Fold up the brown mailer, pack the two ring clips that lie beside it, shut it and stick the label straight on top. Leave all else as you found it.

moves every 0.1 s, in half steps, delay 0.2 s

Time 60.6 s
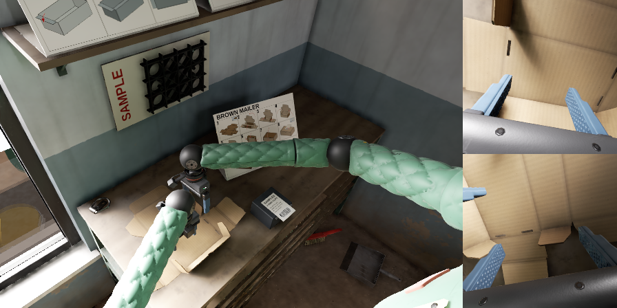C544 R484736424511599487429517569104e604660424 L476745386500600500570500572076e446688263

L502538498
L502526498
L502518500
L502514500
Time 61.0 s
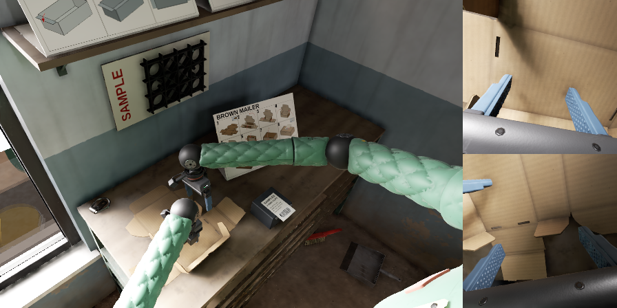C544 R485736425513598488430517569104e603659424 L477754385500600500570500572076e448690262

L502516500
L502522498
hold
hold
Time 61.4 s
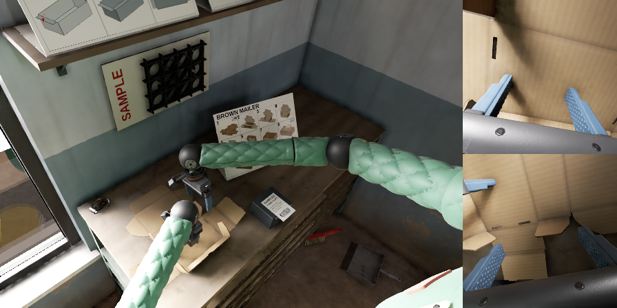C544 R485736425513598488430517569104e603659424 L477755386500600500570500572076e449690263

hold
hold
R502530498500498500500
R503556495
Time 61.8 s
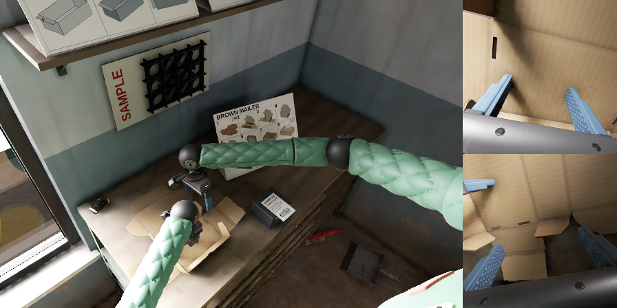C544 R485736425513598488430517569104e603659423 L477755386500600500570500572076e449690263

R511550490
R516520487 L502522498
R516498485
R513486490
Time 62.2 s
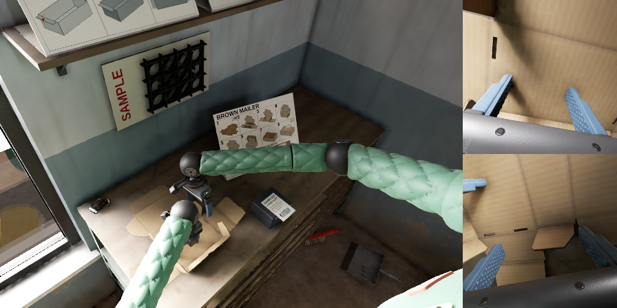C544 R487745423513598488429518568104e603663421 L477755386500600500570500572076e449690263

R515482490
R516480485e505492507
R520480483
R523480480
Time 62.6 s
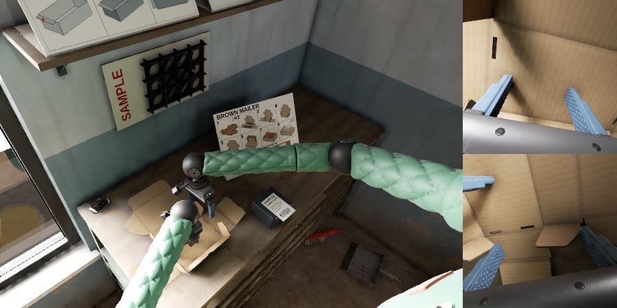C544 R489742421512599489429516569106e606662423 L477755386500600500570500572076e449690263

R527482478
R526486474
R528490471
R530494473
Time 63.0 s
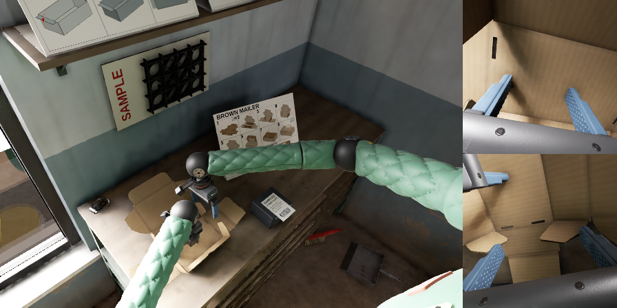C544 R493738417511599490429515569105e611661425 L477755386500600500570500572076e449691263

R530498475
R528502473
R525506476
R523508480495500497503
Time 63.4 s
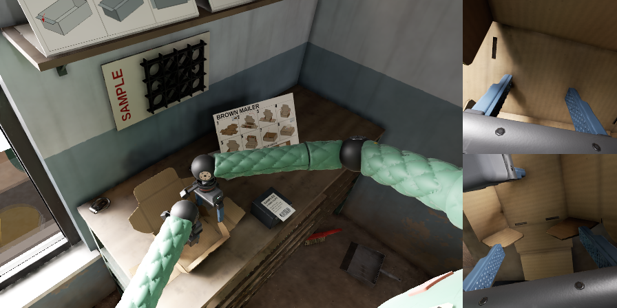C544 R497736413511599490429515569105e616662425 L477755386500600500570500572076e449691263

R525512478495500495500
R525518478
R518524485505500503500
R509528493512498512500
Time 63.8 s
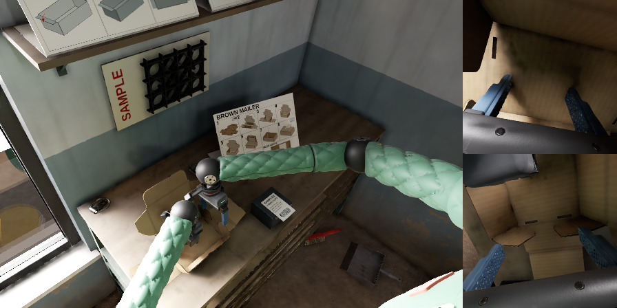C544 R501737409511599490429515569107e619663425 L477755386500600500570500572076e449691263

R504526499
R498520502496500499483
R495520505491500493500
R495522505493500491468
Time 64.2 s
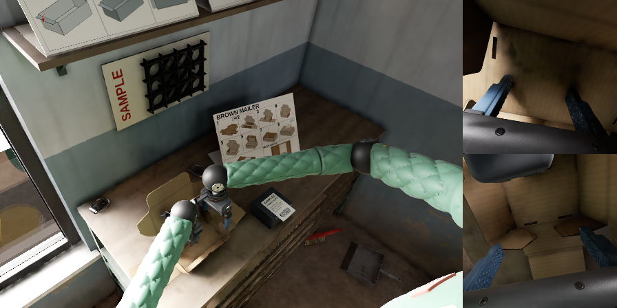C544 R501738410503600497428505569105e623664425 L477755386500600500570500572076e449691263

R497522505495500493500
R495520505498500498485
R497524505503500504500
R497520505507500509487
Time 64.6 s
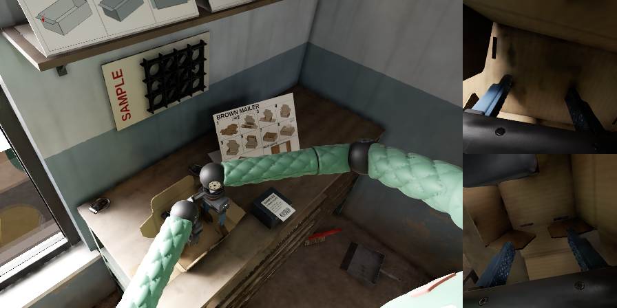C544 R500740411504600496428506569057e621664425 L477755386500600500570500572076e449691263

R498522502507500505500
R502516500502500502509
hold
R504518497
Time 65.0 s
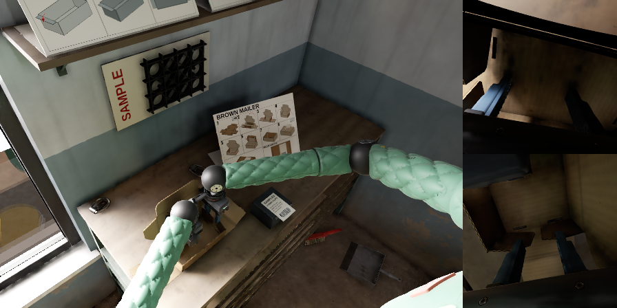C544 R499740412499600501428499569045e622664425 L477755386500600500570500572076e449691263

hold
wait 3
R502522500500500500485
R498524502500500502500e491504497
Re491504495
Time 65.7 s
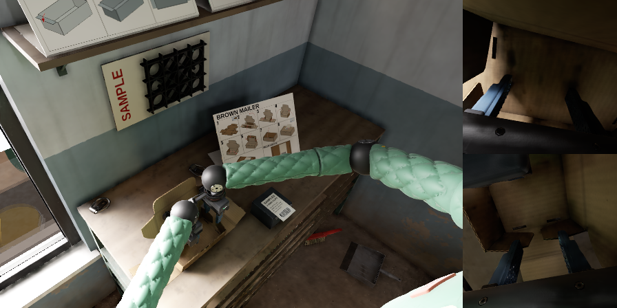C544 R498740412499600502428498569050e623664425 L477755386500600500570500572076e449691263

hold
hold
hold
hold
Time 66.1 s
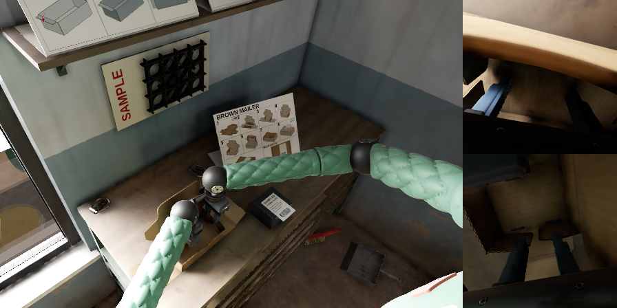C544 R498741412498600502428497569034e623664425 L477755386500600500570500572076e449690263

hold
R498520500509500509496
R496522503517500516500
R498522500512498512500
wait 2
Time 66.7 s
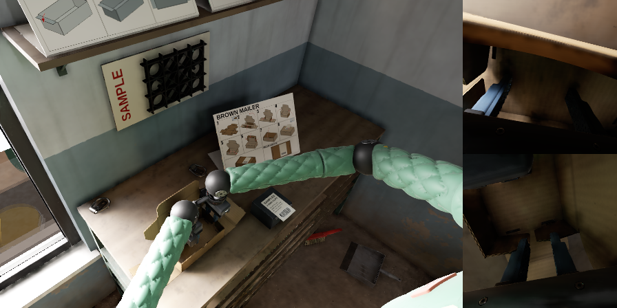C544 R498741413490599511429485568029e626665425 L477755386500600500570500572076e449690263

hold
hold
L502500498
L502478498
L502444498
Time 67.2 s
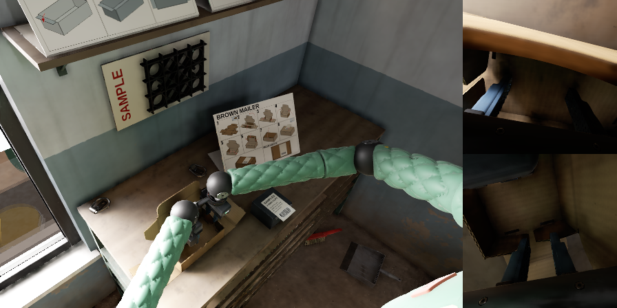C544 R498742413489599511429485568028e626665425 L477754386500600500570500572076e449690263

L499416496502500500460
L485414480504500497460e468472487
L466424463505500495460
L443454444507500493460
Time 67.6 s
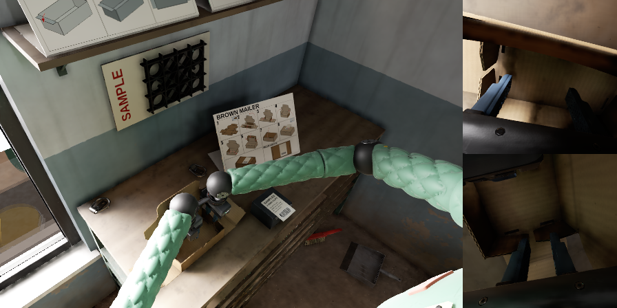C544 R497742413489599511428485568029e626665425 L476741385500600501570499572060e445687261

L430480432509500491462
L428498426507500491500
L425500425507500493500
L428504426509500493500
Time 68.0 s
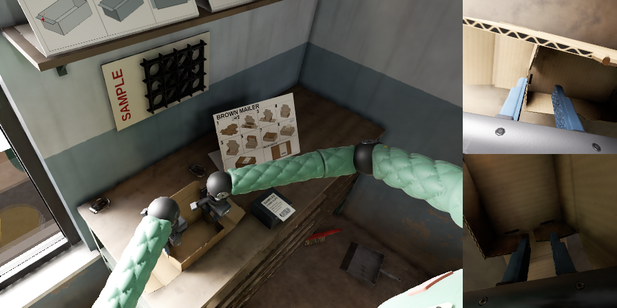C544 R498741413489599511428485568029e626665425 L463735372506600507569491571036e437682244

L428508426509500491500e478466412
L428518428509500491500
L431528434507500493500
L442546442507500493500
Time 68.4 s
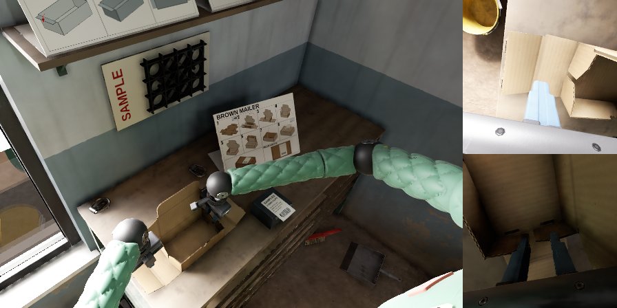C544 R497741413489599511429485568029e626665425 L448737357512598513569483570000e432675225

L457556456507500493500
L473562472
L492554489
L502532498
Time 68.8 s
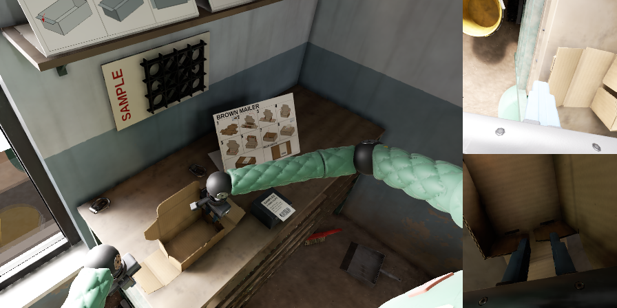C544 R497741413489599511429485568029e626665425 L438748348517597517568476570000e433673214

hold
hold
L502498500502498500500
hold
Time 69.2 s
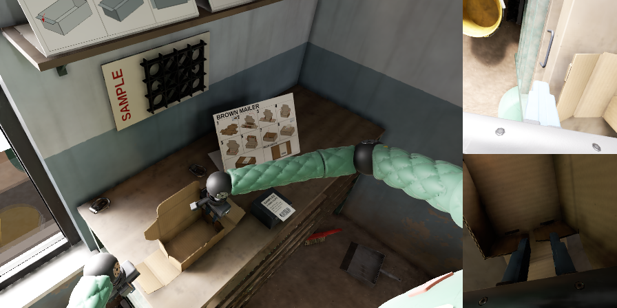C544 R497741413489599511428485568029e626665425 L437752347516597517568477570000e434675214

L502498500500500500500
L502498502
L510502511505502495500
L517504518511502490500
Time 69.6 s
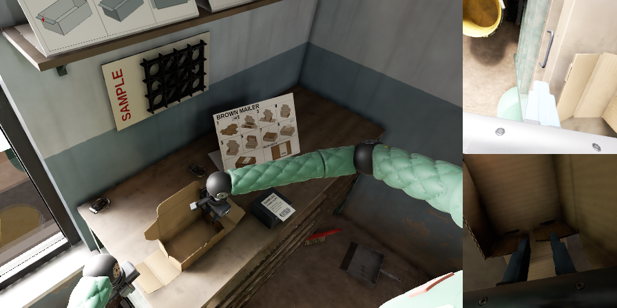C544 R497742413489599511428485568029e626665425 L437753347517597517567476570000e434675214

L524496525514500486500
L529484528514500488500
L533472531509500493500
L538468534
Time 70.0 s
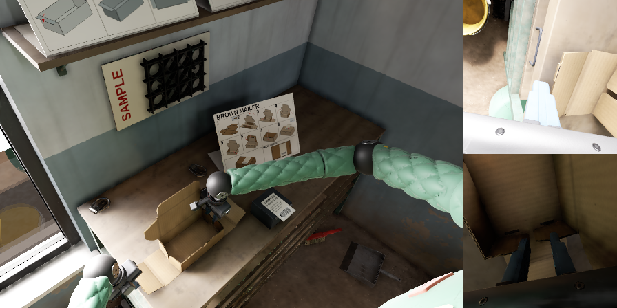C544 R497741413489599511428485568028e626665425 L442751352525593526565464567000e436677214

L538464536
L536462537
L538456536e496504539
L541452542500500500510
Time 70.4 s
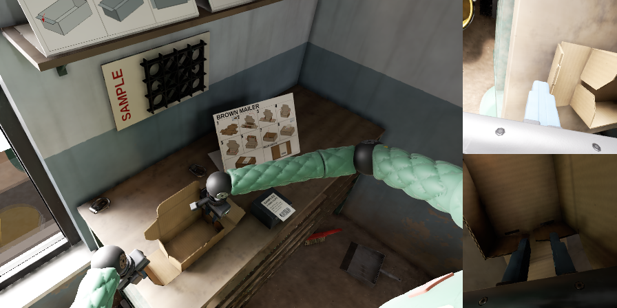C544 R497742413489599511428485568028e626665425 L448745359526593526565463566000e436679219

L543456544500500500509
L546462545500500500520
L543476542493500507500
L541488538484500517500
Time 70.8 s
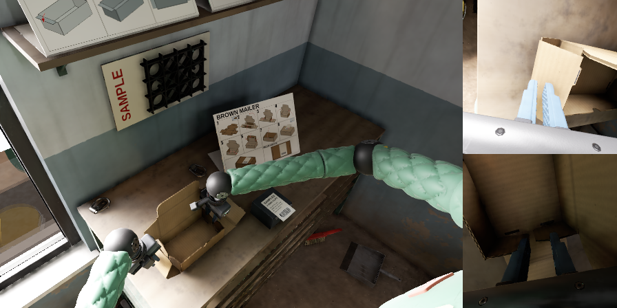C544 R497741413489599511428485568029e626665425 L456737367526593526565463567008e436680227

L541498538477500524500
L538508536474500526500
L529516528475500524500
L517520516479500520500
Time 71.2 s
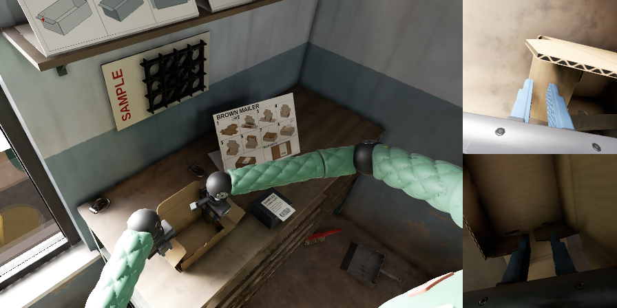C544 R497742413489599511428485568028e626665425 L464736375512598513569482570020e438682243

L511524508484500515500
L507530505487500510500
L504530501493500505500
L502526500
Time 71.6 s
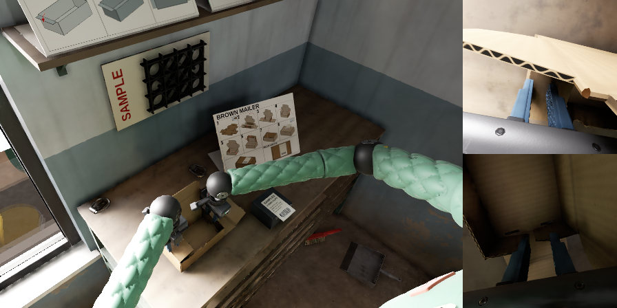C544 R497742413489599511428484568028e626665425 L467738378500600500570500572020e439683254

L502520498500500500500
hold
hold
hold
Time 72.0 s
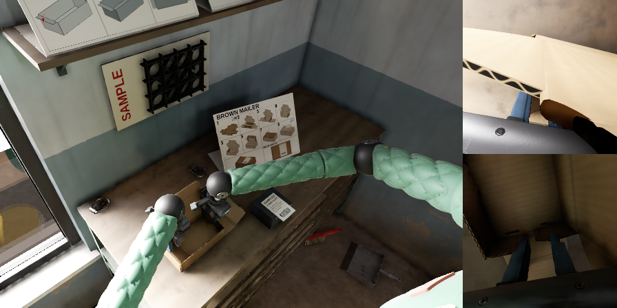C544 R497742413489599511428485568028e626665425 L467740378499600499570501572020e440683256

L502502498489500510500
L502492498479500520524
L499490494475500524500
L492494487479500522538e497484545
L489500483493500507500
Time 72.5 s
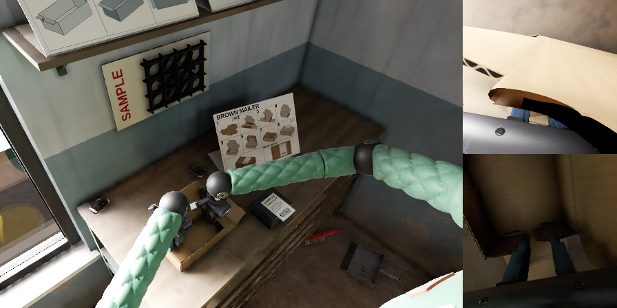C544 R497742413489599511428485568028e626665425 L467739378490599490569514571037e440682263

L488508486509500493496
L494520489518500483500
L500530498521500478481
L505540503518500483500
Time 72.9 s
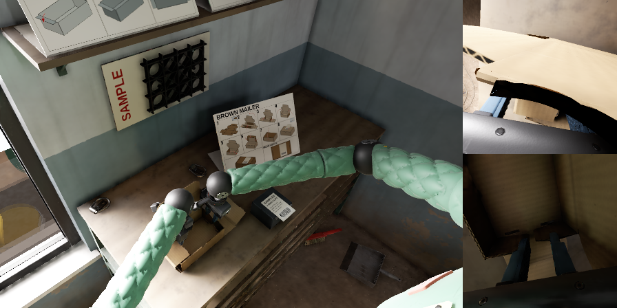C544 R497742413489599511428485568028e626665425 L465739376488599488569517571060e439681260

L511550506512500488496
L514566510509502491500
L505548507505500495497
L502524500
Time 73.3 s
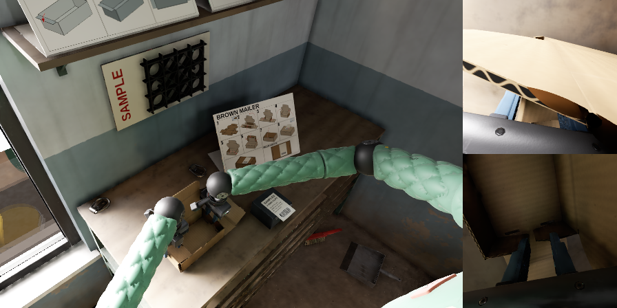C544 R497742413489599511428485568028e626665425 L467748377499600499570502572043e441685255

L503514495
L501506496
hold
hold
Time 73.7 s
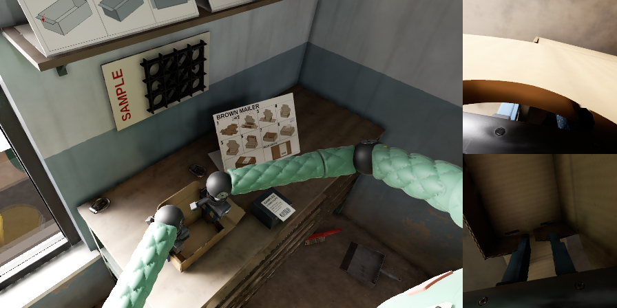C544 R497742413489599511428485568029e626665425 L467752377500600500569500572040e442686254

L500500500500500500496
hold
L500498498500500500484
L493496491
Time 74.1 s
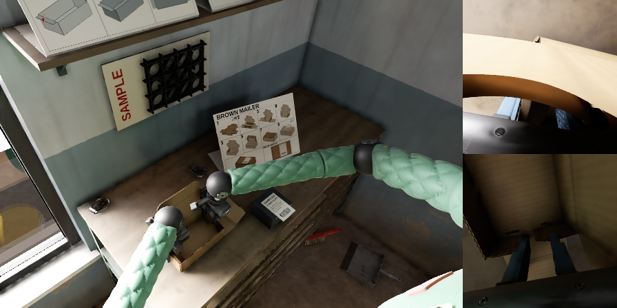C544 R497741413489599511428484568028e626665425 L466752377500600500569500572029e442686254

L490496487
L490496485
L494498491498500502475
hold
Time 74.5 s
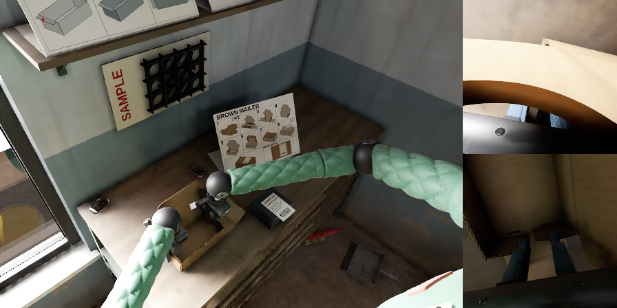C544 R497741413489599511428484568029e626665425 L465752376500600501570499572021e441686252

hold
L502504498491500507500
L499508496482500517500
L497510494477502522500
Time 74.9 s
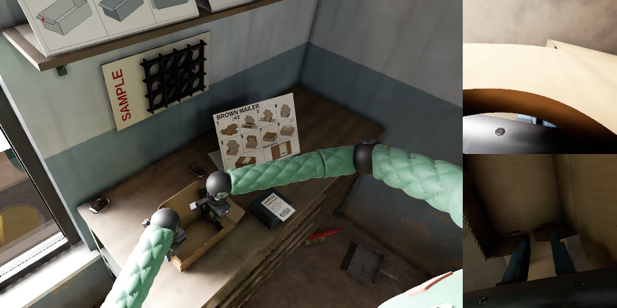C544 R497742413489599511428485568028e626665425 L464752375498600499569502572009e441685252

L497512494477502522500
L499512494482500517500
L499512496489500508500
L502512498502500498500e501500504
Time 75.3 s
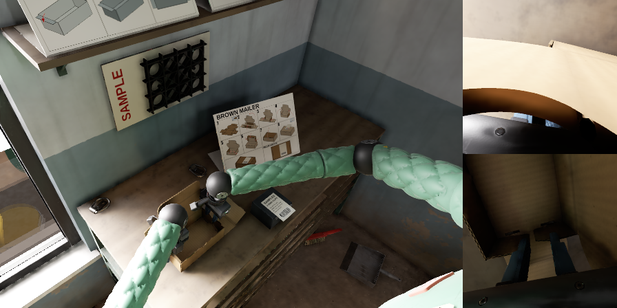C544 R497742413489599511428485568028e626665425 L463752374488599488568517571016e442685258

L504512499512500488500
L504512501514500486500
L504512501512500488500
L504512499505500495500
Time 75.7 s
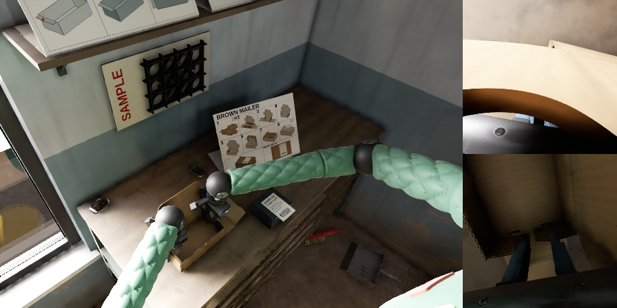C544 R497742413489599511428485568028e626665425 L464752375497600498569504572010e441685253

hold
hold
R504496499
R508476499498504498500
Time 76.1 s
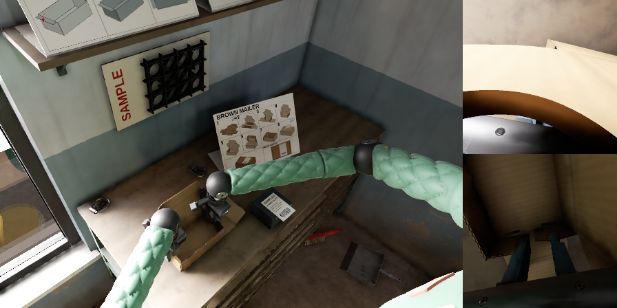C544 R497742413489599511428485568028e626665425 L464752375499600500569501572009e441685252

R522464497494518499500
R541462493490534500470
R557478491488544500500
R564490496486552500500
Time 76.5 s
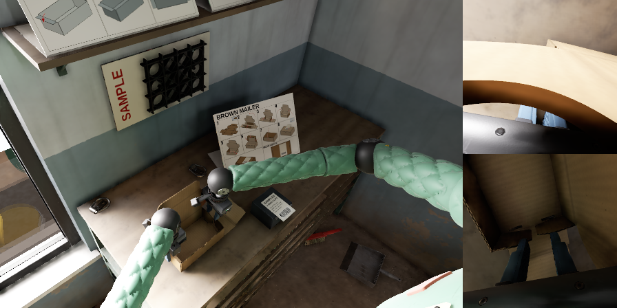C544 R501736412491599508437488577024e630664426 L464752375499600500569501572009e441685252

R565498504484556501500
R563498514484556499500e554508493
R559500525484554499500
R552498534484554499500
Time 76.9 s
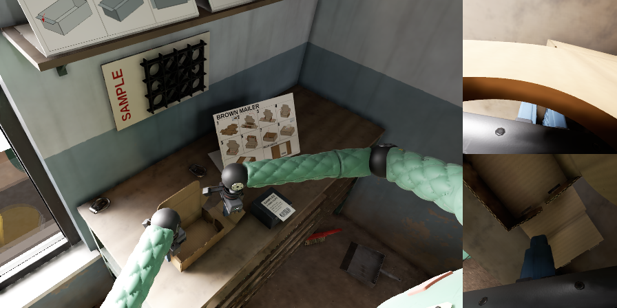C544 R514735413493600501470497595000e643667424 L464752375499600500569501572009e441685251

R549502541486554498500
R540504546486554500500
R533512553486556500500
R521516553484554501500
